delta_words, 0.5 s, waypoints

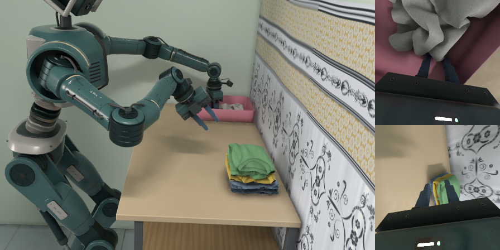R 105 480 1255, 66 73 18, 74 -67 4, 35. L 164 629 1761, 9 100 0, 27 -2 -96, 32. Base. Camera 646, 2 37 93, 100 -6 0

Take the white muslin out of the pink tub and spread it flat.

R right 0 L right 9 up 1 away 1 tipaway 0 B500500500
